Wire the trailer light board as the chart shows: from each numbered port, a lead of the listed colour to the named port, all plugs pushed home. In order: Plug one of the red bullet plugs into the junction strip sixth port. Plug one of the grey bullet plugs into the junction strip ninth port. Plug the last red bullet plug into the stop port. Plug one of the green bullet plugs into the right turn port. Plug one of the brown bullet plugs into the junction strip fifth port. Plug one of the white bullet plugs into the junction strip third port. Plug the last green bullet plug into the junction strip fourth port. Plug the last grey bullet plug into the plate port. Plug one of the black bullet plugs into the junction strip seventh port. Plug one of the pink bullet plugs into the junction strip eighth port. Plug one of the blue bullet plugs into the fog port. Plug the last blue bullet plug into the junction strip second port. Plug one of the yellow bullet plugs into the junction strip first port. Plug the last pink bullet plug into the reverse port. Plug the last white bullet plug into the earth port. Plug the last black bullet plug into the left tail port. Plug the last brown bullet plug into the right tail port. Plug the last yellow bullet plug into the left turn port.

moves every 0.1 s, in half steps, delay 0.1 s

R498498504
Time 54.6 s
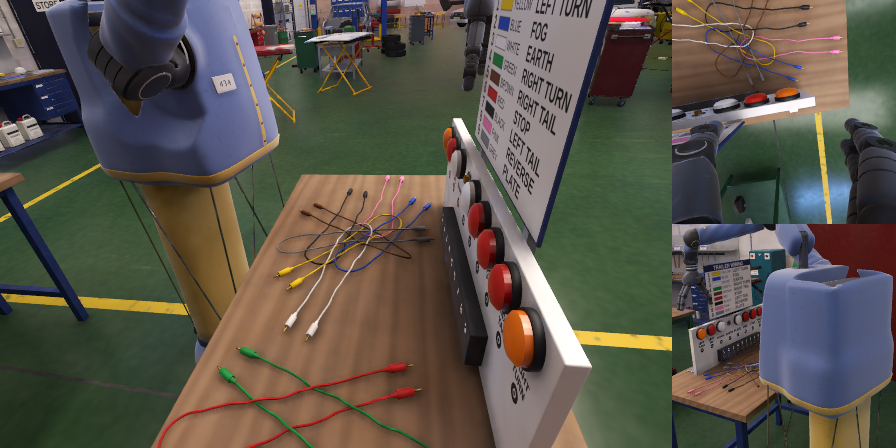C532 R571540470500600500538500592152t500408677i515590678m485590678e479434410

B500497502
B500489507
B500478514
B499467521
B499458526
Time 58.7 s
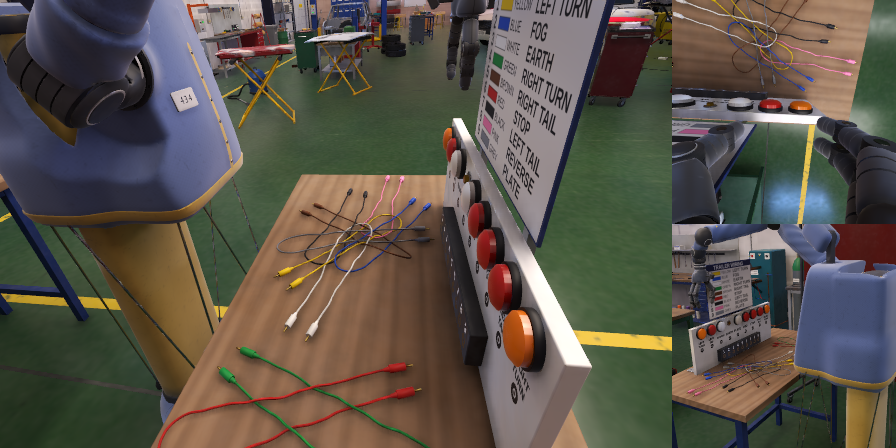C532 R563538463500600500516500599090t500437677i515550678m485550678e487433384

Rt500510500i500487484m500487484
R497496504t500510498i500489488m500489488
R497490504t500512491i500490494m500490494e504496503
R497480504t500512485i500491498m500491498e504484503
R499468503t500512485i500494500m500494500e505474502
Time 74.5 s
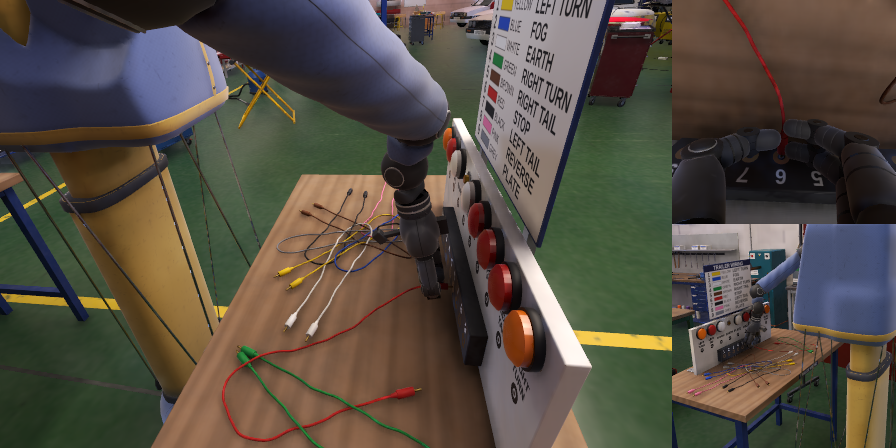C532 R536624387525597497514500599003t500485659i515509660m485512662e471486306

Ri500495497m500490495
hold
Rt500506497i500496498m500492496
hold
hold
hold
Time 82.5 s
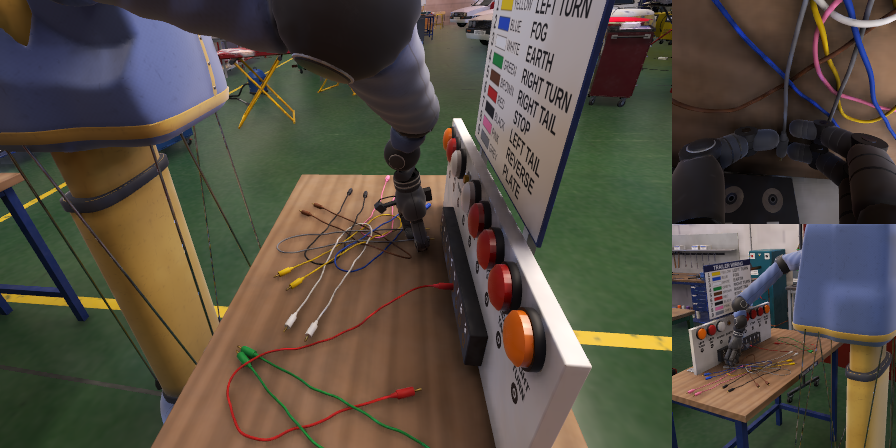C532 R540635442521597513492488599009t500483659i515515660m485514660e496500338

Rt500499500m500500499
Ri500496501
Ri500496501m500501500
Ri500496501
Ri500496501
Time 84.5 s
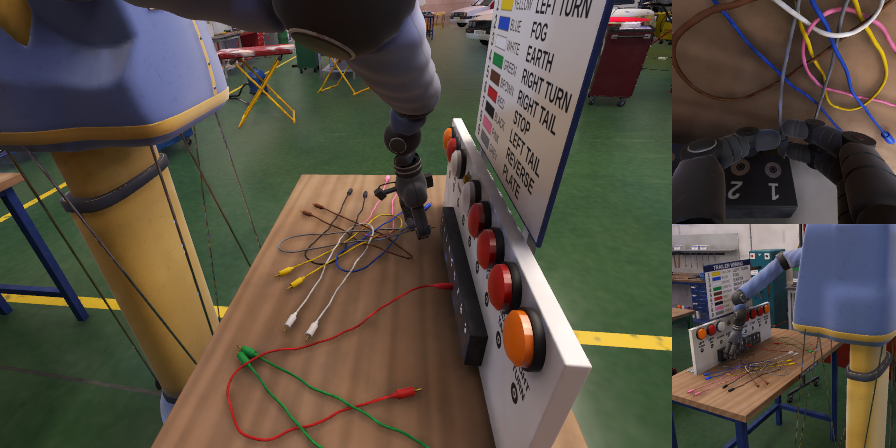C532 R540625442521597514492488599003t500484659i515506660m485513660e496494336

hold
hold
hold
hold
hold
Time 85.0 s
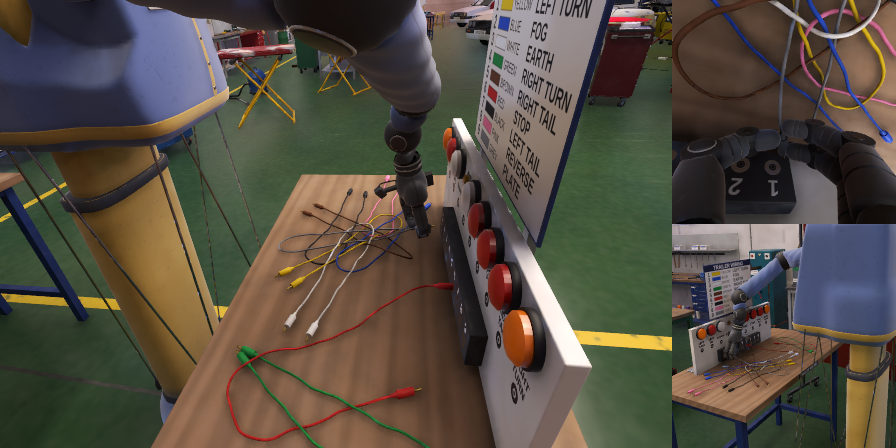C532 R540625442521597514492488599003t500484659i515506660m485513660e496494336

hold
R497482499e499484494
R495464491
R488448465498502501500t500505498i500497498m500495498
R479444434498506501500t500504498m500496498
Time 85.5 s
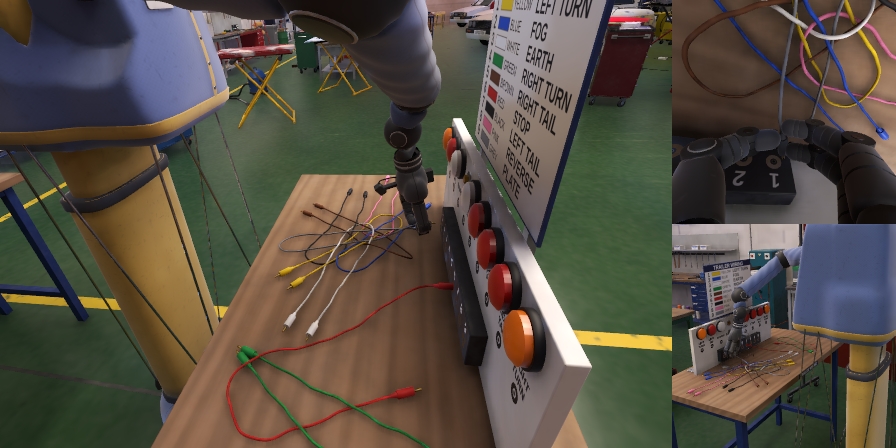C532 R540621441521597514492488599003t500484659i515506660m485513660e496491335

R472452406497510499500t500505498m500495498e443464424
R467472391495512498500t500506497i500496498e437468420
R467488386493514499500m500494497e434478424
R468498385494514501500t500507496i500495497m500493497e427492428
R471506386494514501500t500508496i500494497e425494427
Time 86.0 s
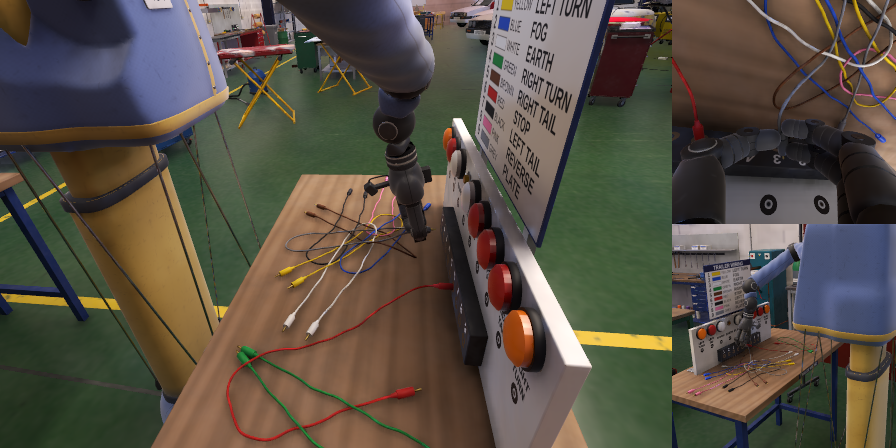C532 R533612416523597509501491600002t500485659i515506660m485513661e482482316

R471510386494514501500t500507496i500495497e423498432
R473514385493516499500t500505497i500497498m500495497e426498442
R475516384491516500500
R478520387491514500500
R481526388494514501500m500495498e428508454
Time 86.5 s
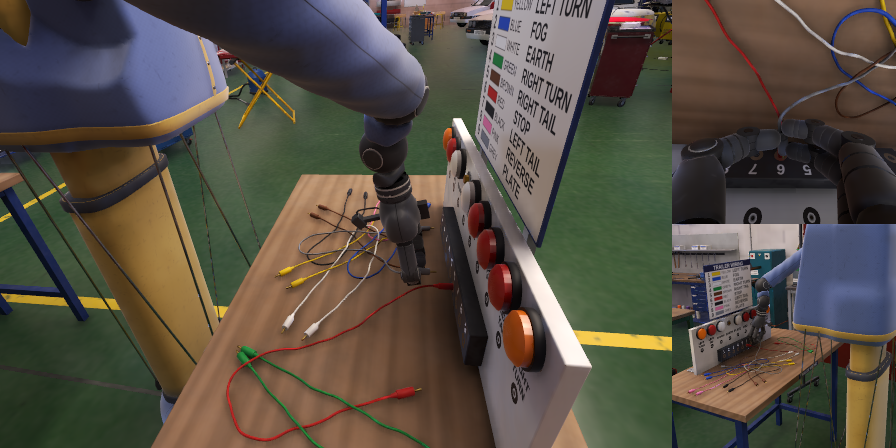C532 R526615385524597500515496599002t500485659i515506660m485513661e462481299

R486526394496512500500e432502457
R496524407496508500500
R504520432
R511516458497502499500
R510508481
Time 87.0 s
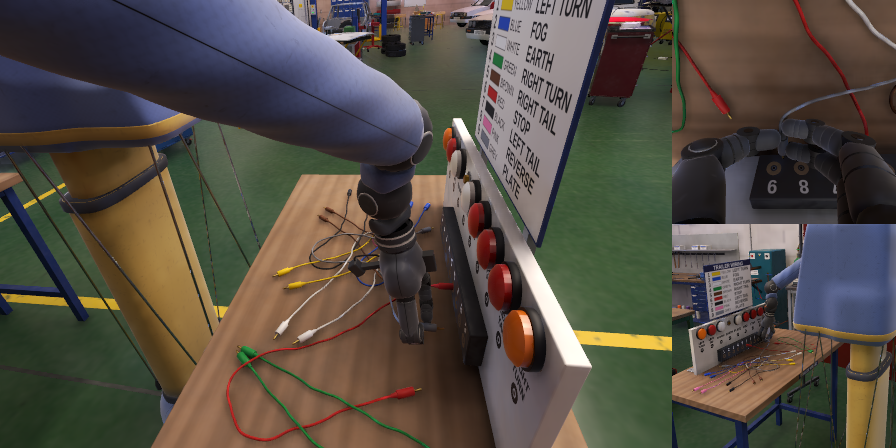C532 R524623358523597495523500597002t500485659i515506660m485513661e447482290

R508502494
R503498501
hold
hold
hold
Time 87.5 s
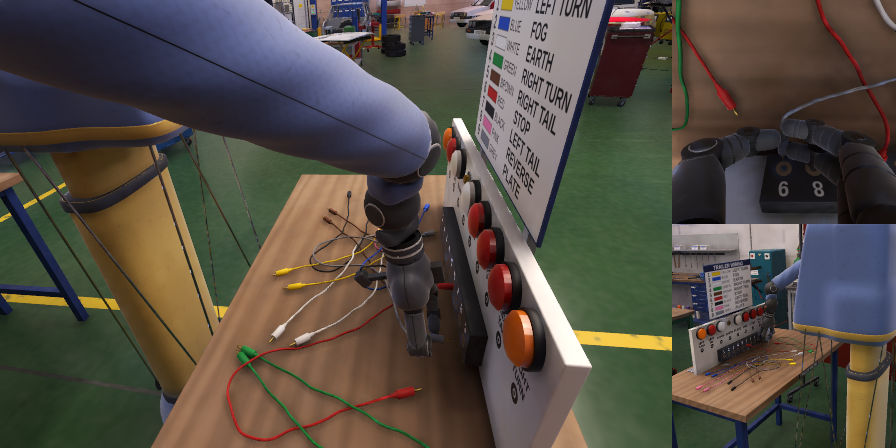C532 R526624355523597494524500597002t500485659i515506660m485513661e446483290

hold
hold
hold
R501496502
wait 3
R503496501501498497500
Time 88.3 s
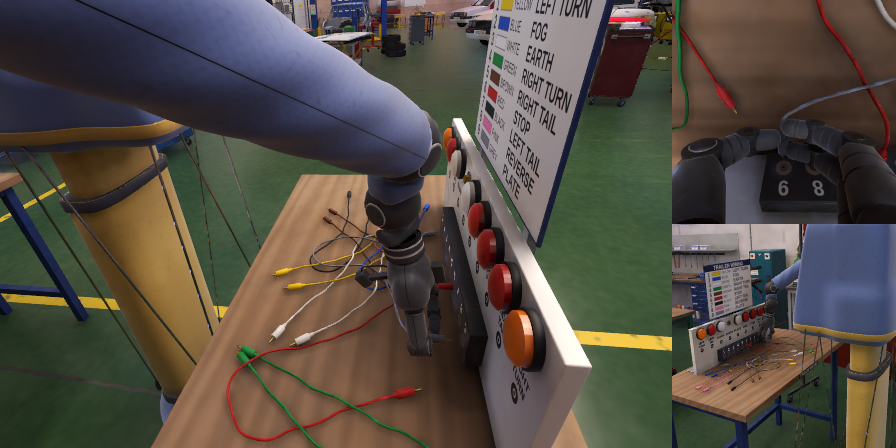C532 R526624355523597494524500597002t500485659i515506660m485513661e446483290

R507496501499496494500
R512494501
R513494500
R513494500
R512498501
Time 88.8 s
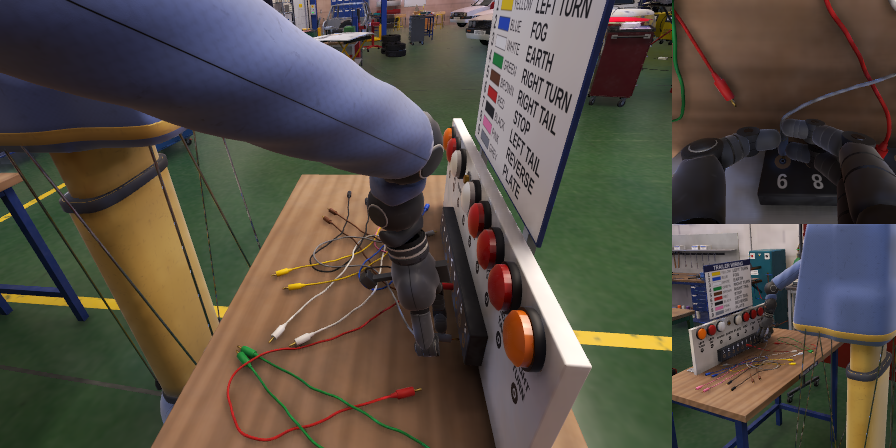C532 R529624355526596494522500598002t500485659i515506660m485513661e446483290

R509498500
R507500501
R507498501i500496498
R508498502
Rt500506497m500494498
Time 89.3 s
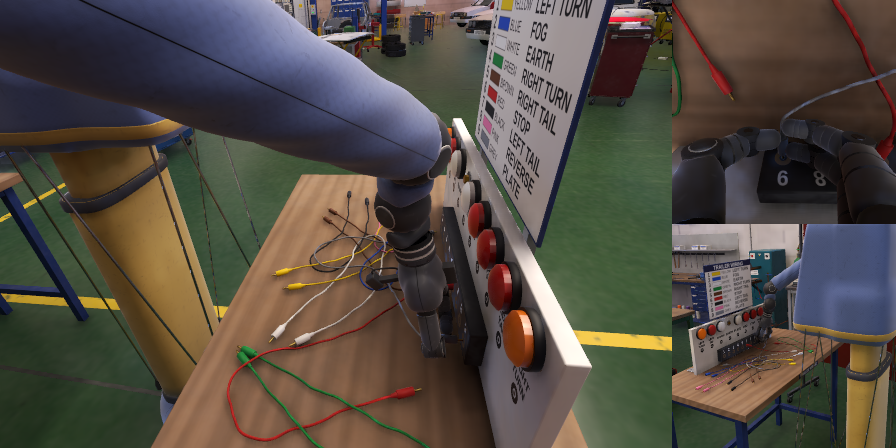C532 R531624355526596494522500598003t500485659i515507661m485513661e447484290

Ri500495497m500494497
Rt500507496i500494497m500493497
Rt500508495i500494496m500492496
R501496502t500511494i500492495m500490495
Rt500516490i500487492m500485492
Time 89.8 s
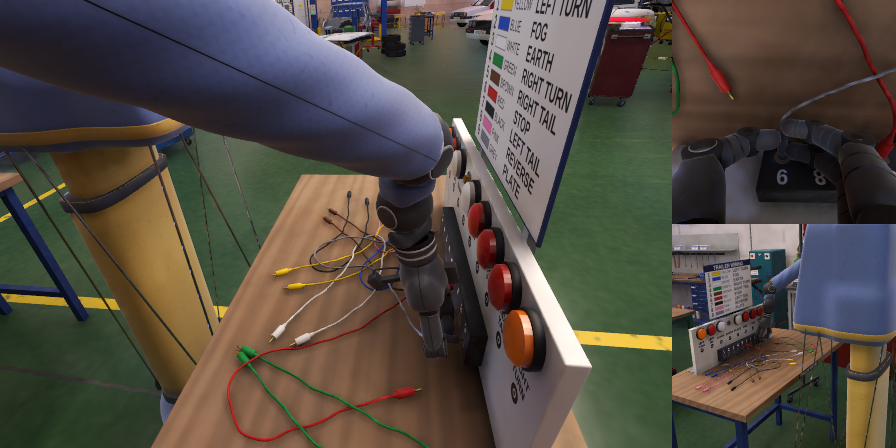C532 R532624355526596494522500598002t500485659i515506660m485513661e448484290

R504496503t500520486i500484489m500482489
R504496503t500521486e503498501
R504496503i500485490m500481489e503498501
Rt500521485e503498501
R505498502
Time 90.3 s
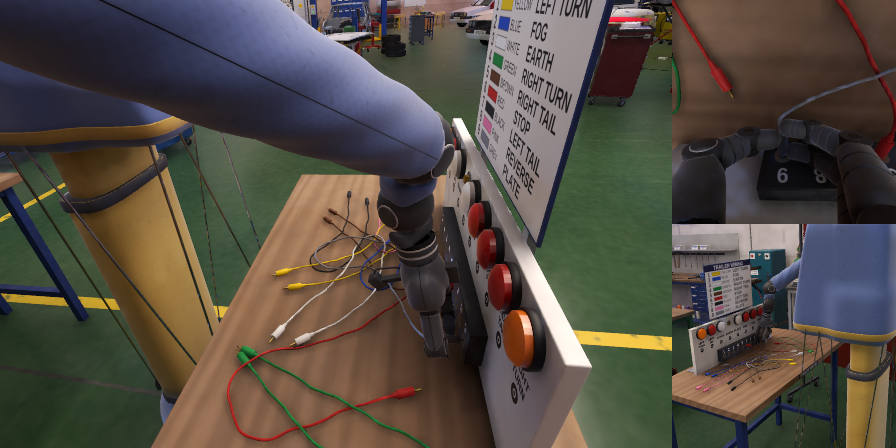C532 R532624354526596494522500597001t500485660i515503659m485513661e448483291

R510498502t500522485
R513498502
R516496500
R519496501
R519498501
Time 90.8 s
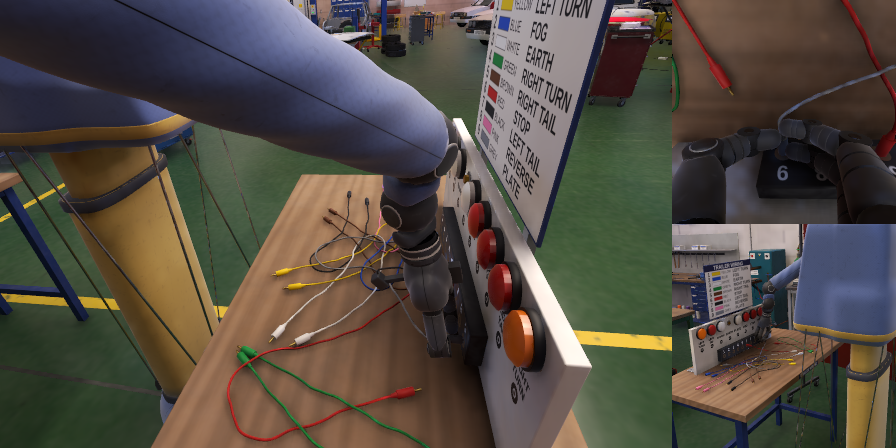C532 R534624354526596494522500597000t500485660i515503659m485513661e449483291

R518496500
R518496500
Rt500521485
R516496500t500515490i500493494m500487493
R512496501t500502496i500507498m500499497
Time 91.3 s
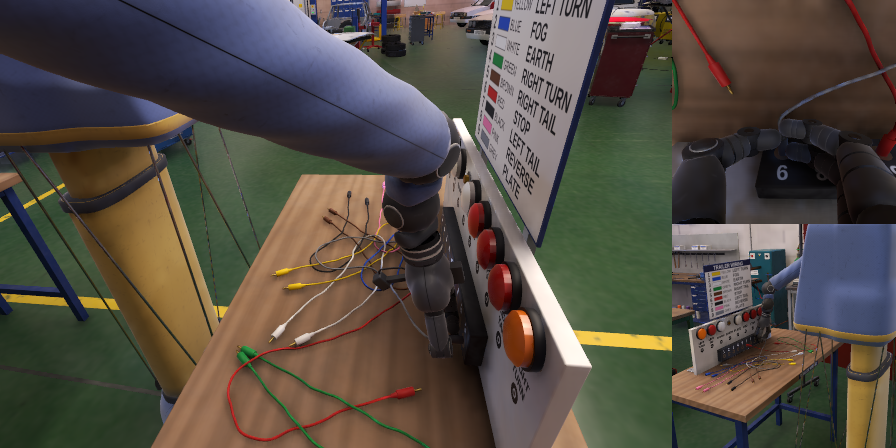C532 R534624354525597494522500597001t500485660i515503660m485513660e450483291

Rt500493500i500515500m500507499
R508496502t500492500i500517501m500509500
R500496504t500492501i500514502m500509501
R496492505t500496499i500506501m500509502
R489488506t500500499i500501500m500507502
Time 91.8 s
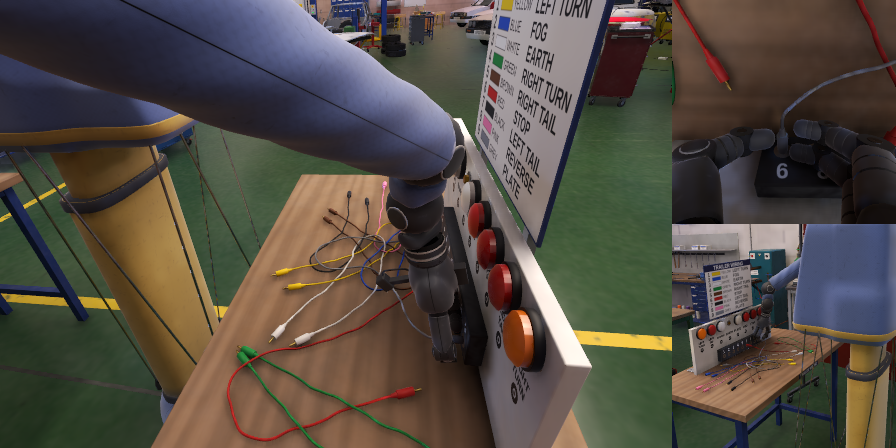C532 R535624354526596494522500598020t500477659i515521660m485518659e450483291

R483486507m500505502
R478484505m500500501
R480482504m500498500
R484484504m500497499
R491488505
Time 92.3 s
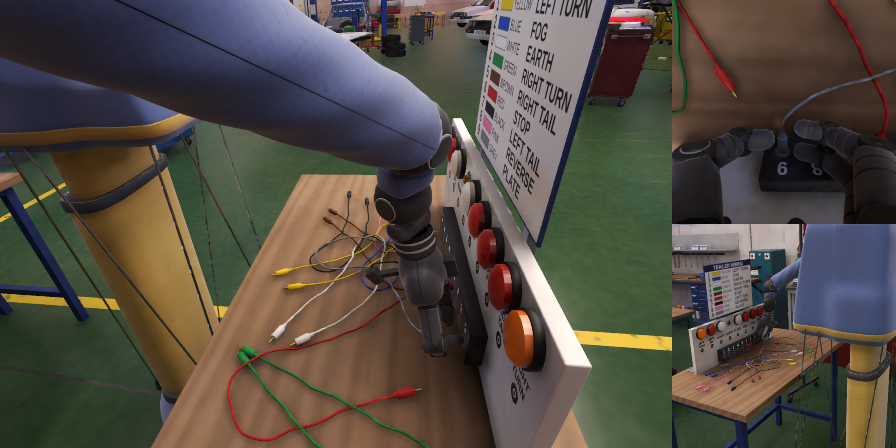C532 R531621355526596494522500598022t500478658i515522660m485523661e447482290

hold
R496496502
hold
hold
R499496503
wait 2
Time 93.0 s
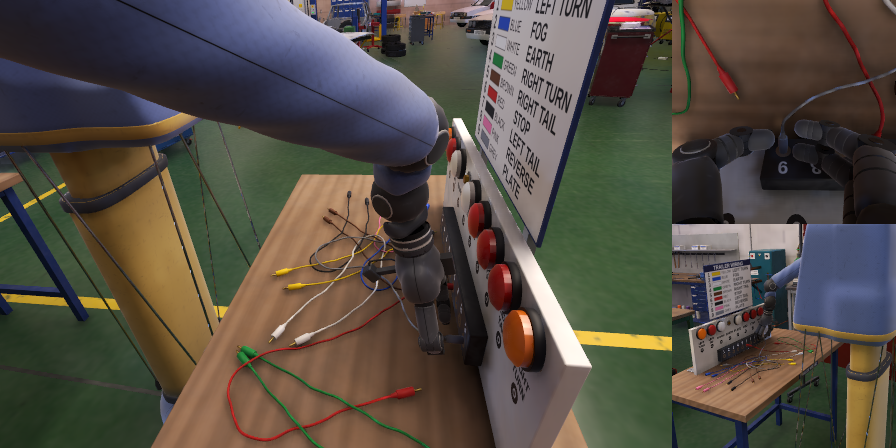C532 R530620355526596494522500598021t500478658i515521660m485521660e446482289

R495496503e495498496
R488494502e492494493
R471488497500494500500e474490485
R457484487501484502500
R442486456500464504500
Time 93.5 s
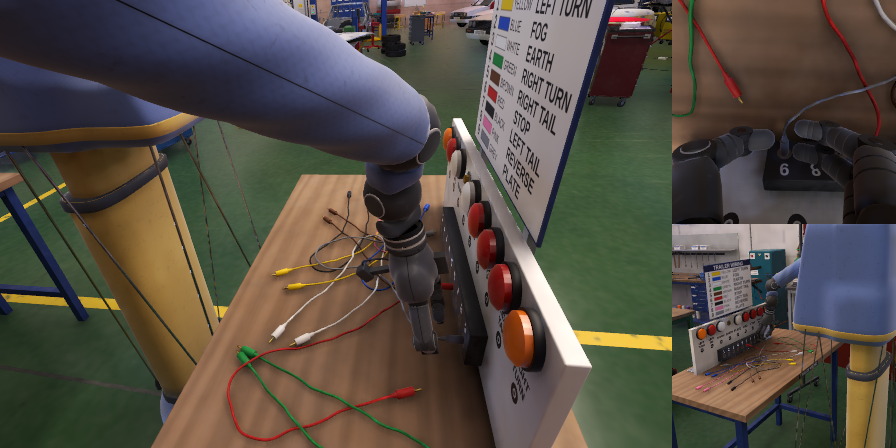C532 R526619354526596495519500598021t500478658i515522660m485521660e444480288

R436496427501448506500
R450512423501450506500
R471524436500460504500
R488524465499476503500e480500492
R496518488
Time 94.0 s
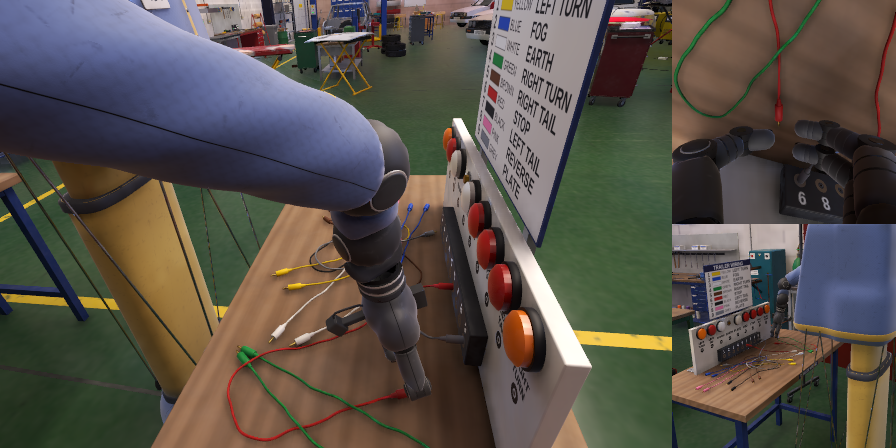C532 R514622337521598505479499598021t500478658i515521660m485521660e423479280

R500506500
hold
hold
hold
hold
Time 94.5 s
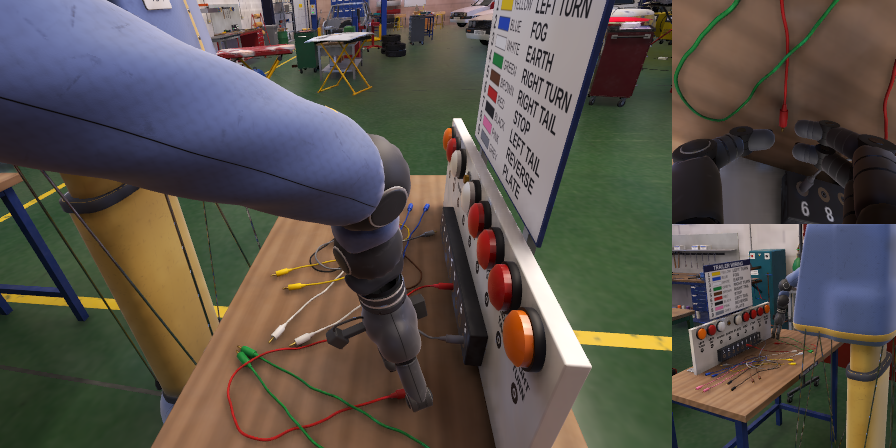C532 R514623337521598505479500598021t500478658i515521660m485521660e423479280

R499498503
R496500502
R492506502
R485516501500502500500
R479532500499504498500
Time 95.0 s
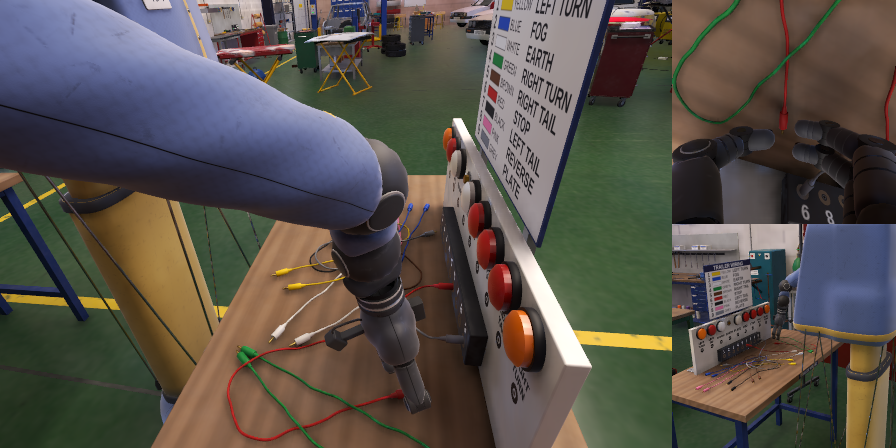C532 R514625337521598505479500598021t500478658i515521660m485521660e422479279

R479540500
R487538500500502500500
R494526501
R496514502
R496506502
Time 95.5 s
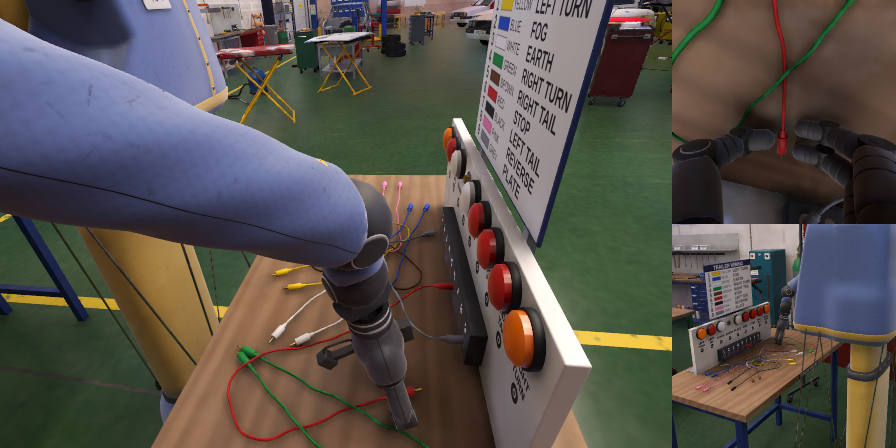C532 R510634336521598504481500598021t500478658i515521660m485521660e423484280

hold
R496502502i500500501
hold
Ri500501502
R498500501
Ri500501503
Rt500505500i500497502m500495500
hold
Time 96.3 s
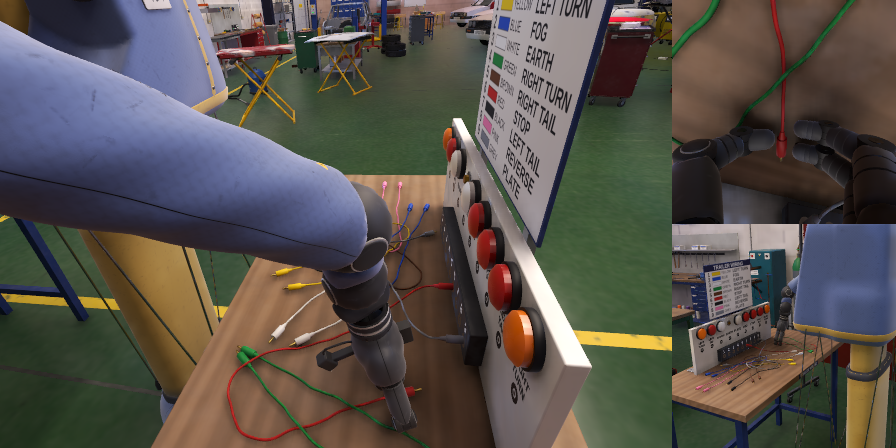C532 R510635337521598504482499598020t500478658i515520659m485521660e423484280

Ri500496501m500495500
Rt500503500i500496501m500495500
Rt500503500i500496501m500495500
Rt500503500i500497501m500495500
Rt500504500i500497501m500495500
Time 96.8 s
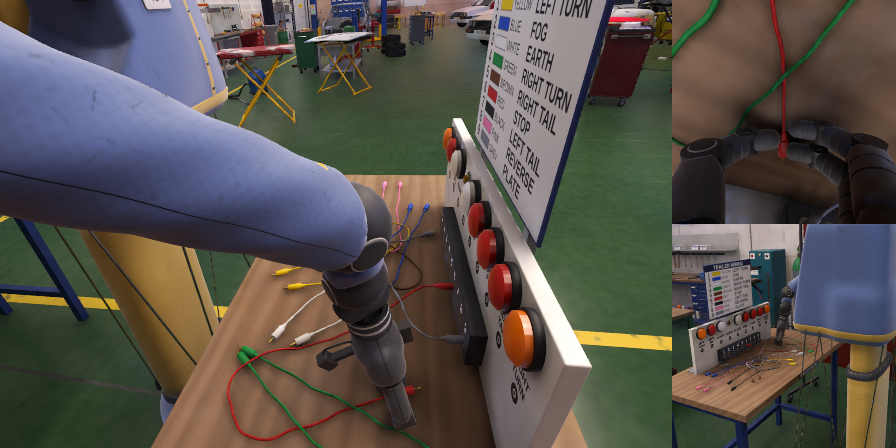C532 R510635337521598504482500598007t500484659i515514659m485513660e423484280

Rt500499500i500497501m500501500
Ri500497501m500500499
Ri500496501
hold
Ri500497501
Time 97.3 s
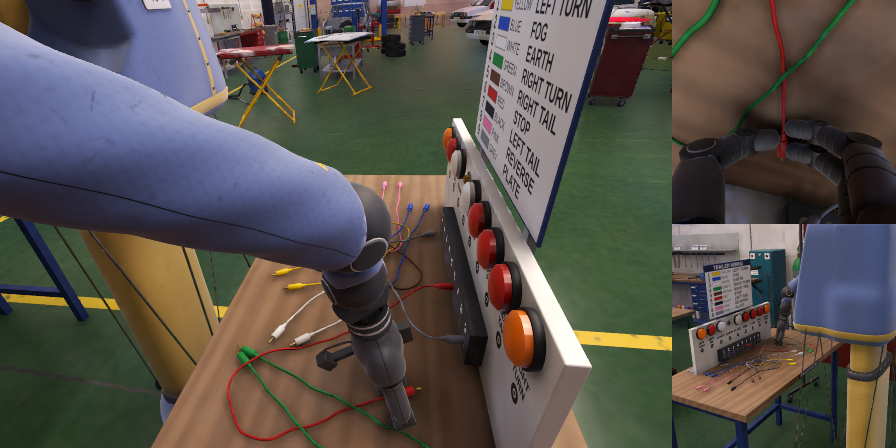C532 R510635337521598504481500598005t500483659i515509659m485513660e423484280

Ri500496501
hold
Ri500496501
Ri500496501
Rt500504498i500499500m500498499
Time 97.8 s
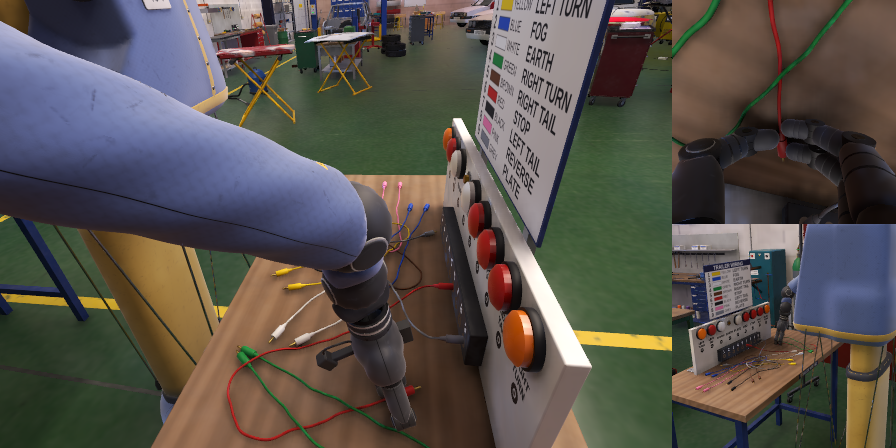C532 R510635337521598504482500598004t500483659i515505659m485513660e423484280

Rt500507497i500498499m500496498
Rt500509496i500497498m500494498
Rm500494497
R498496501t500508496i500496498
R496490502m500493497
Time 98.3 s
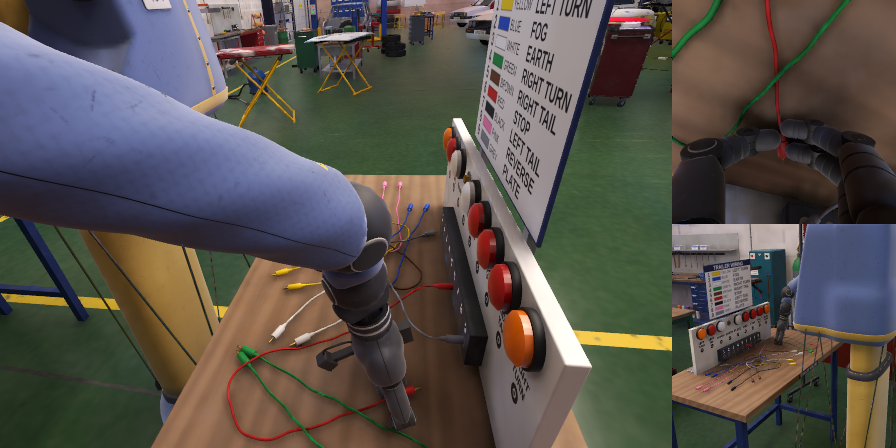C532 R510635336521598504482500598002t500485659i515505659m485513660e423484280

R497482504t500507496i500496498m500494497
R499474503t500505497i500498499m500496498
R499470503t500504498i500498500m500496499e494486497
R499464503e495484498
R499464503
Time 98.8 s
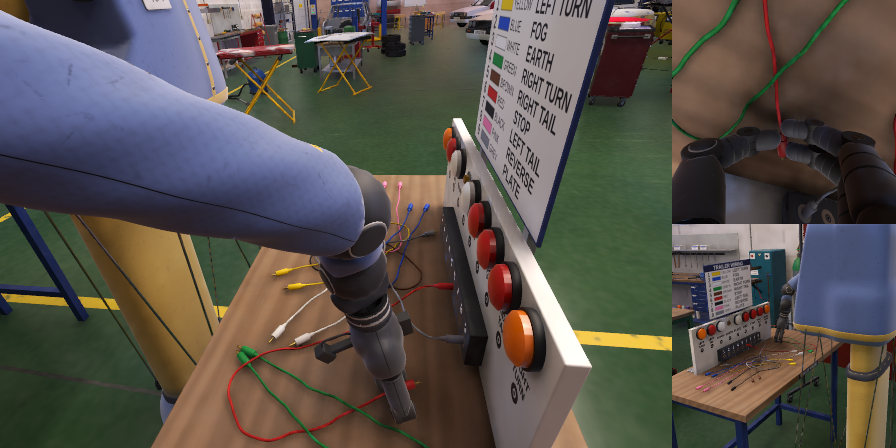C532 R510630337521598504481500598002t500485659i515505660m485513660e421482279

R498472501
R498482501
R499490503
hold
hold
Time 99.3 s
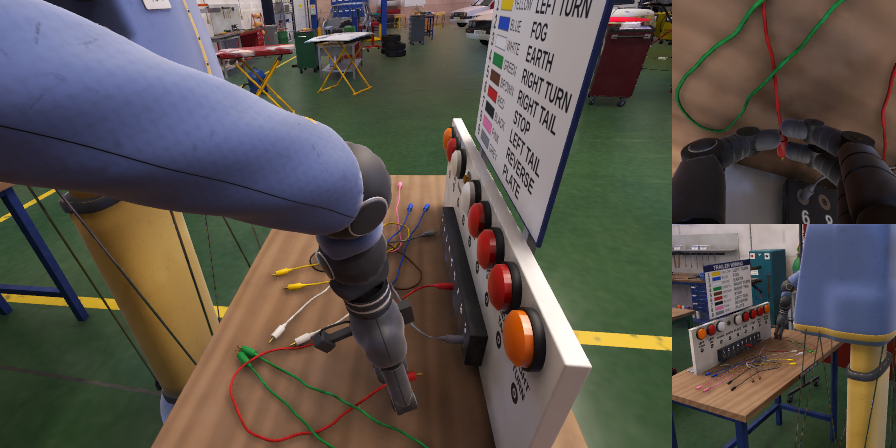C532 R510625336521598504481500598002t500484660i515505660m485513660e419480279

hold
R499484507
R503468514500504500500
R515448533499514498500
R528434553499524498500
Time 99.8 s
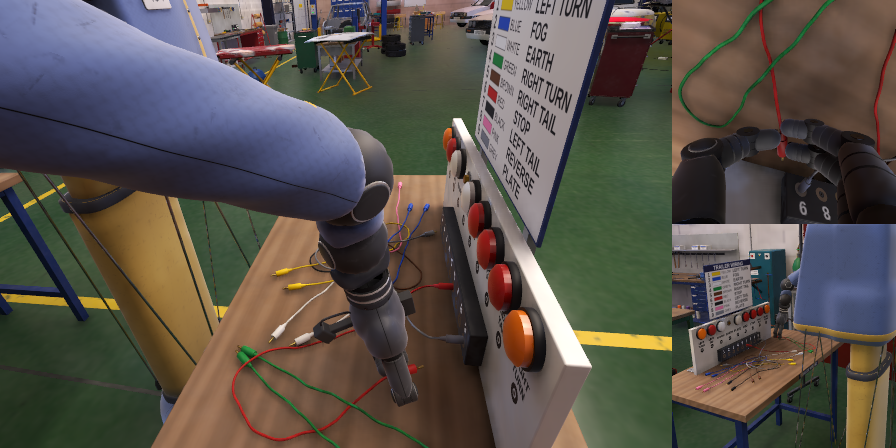C532 R511621338521598504484500599002t500484660i515505660m485513660e419479278

R543428572501534497500t500505497e562478519
R555434577500538496500t500506496i500497498m500495498e583476528
R561448572498536496500t500507496i500496498
R561464558499532498500t500508496
R554476537499522498500t500508495i500495497m500494497
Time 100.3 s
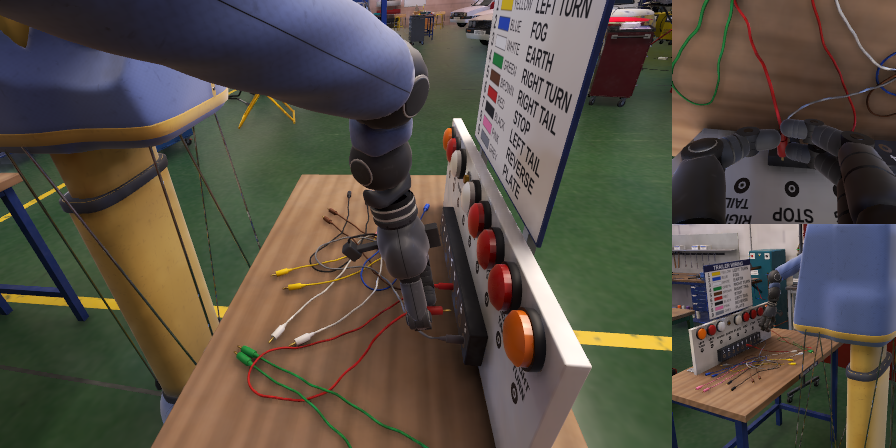C532 R524605355525597496514500599002t500485660i515505660m485513660e436474285

R540492519500510500500t500509495i500494497m500493497
R522500507i500495498
R511500503t500506497i500497499m500495498
R504496503499500498500t500505497
R501496502
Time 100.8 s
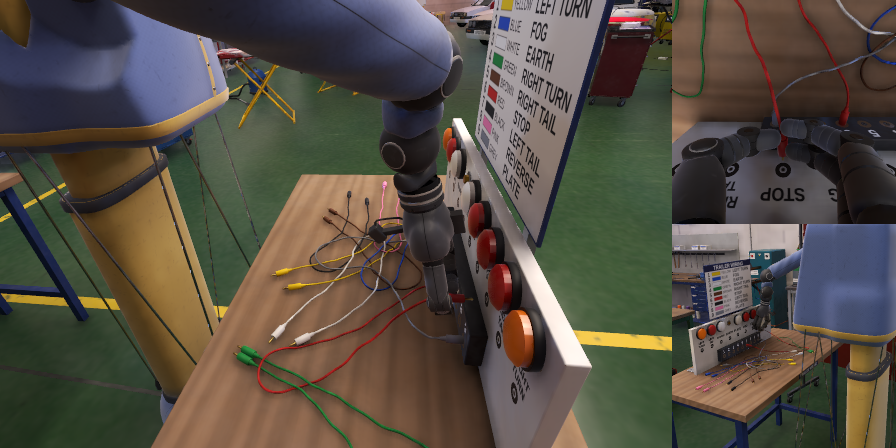C532 R533604358525597494522500598001t500485660i515505660m485513661e447474290

hold
hold
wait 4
R496496502
hold
hold
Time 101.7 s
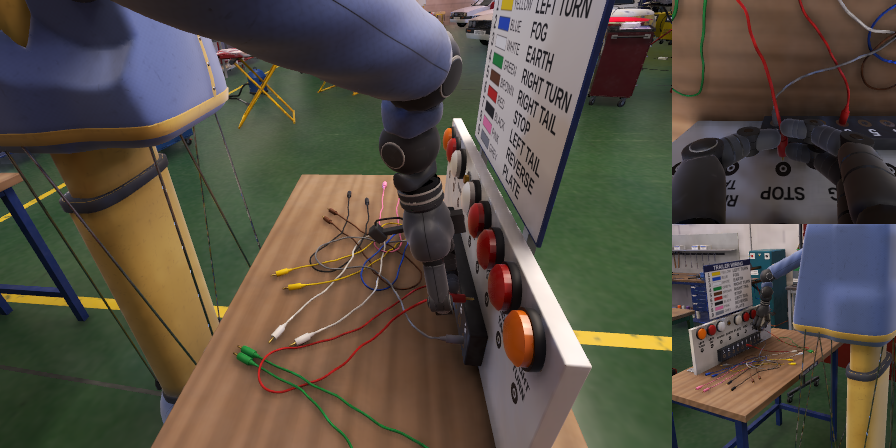C532 R533604358525597494522500598002t500485660i515505660m485513661e447474290

hold
R503496501500498496500
R507496501499496494500
R511496499
R516494500e507498501
R514496501e508496502
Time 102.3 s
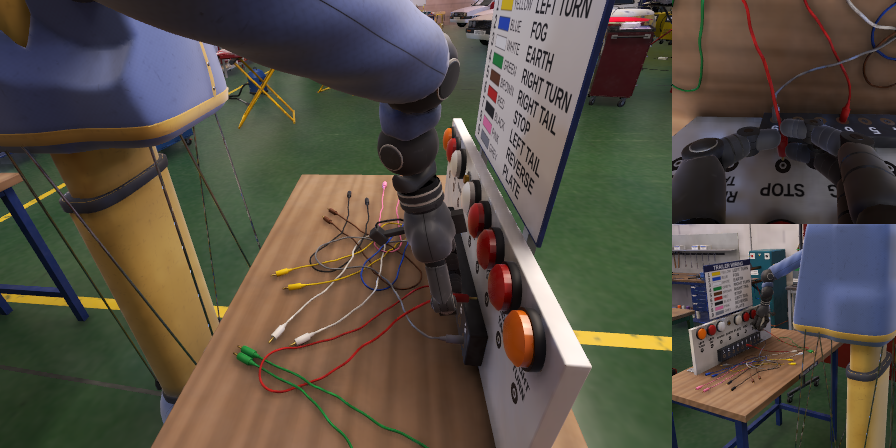C532 R534604358528596494520500598002t500485660i515505660m485513661e446474289

R510498502
R507500501
R507500501
R507498501
R505496502
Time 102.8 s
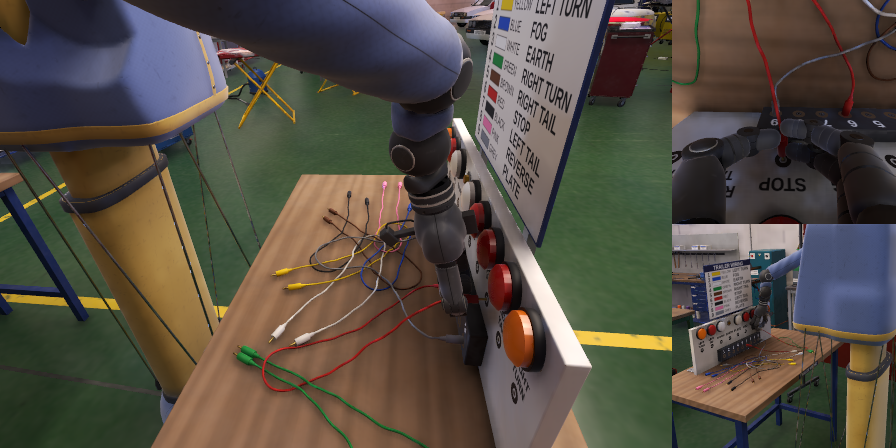C532 R538604357528596494520500598002t500485660i515505660m485513661e448473290

R504496503t500506496
Rt500507496
Ri500496497m500494497
Rt500508495i500495497
Rt500511494i500493497m500491496
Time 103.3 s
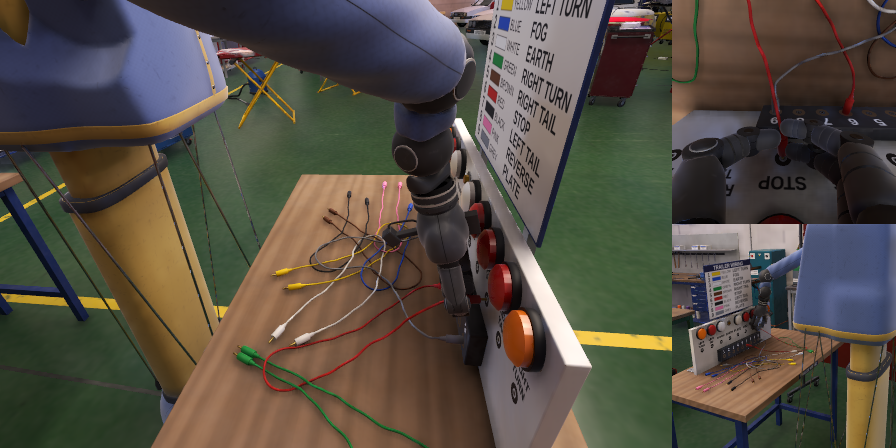C532 R538604357528596494520500598001t500485660i515505660m485513661e449474291

R501496502t500517489i500489493m500487493
R503496501t500522485i500485490m500482490
R505496502t500522484i500485490
Rt500522484
R505496502m500481490
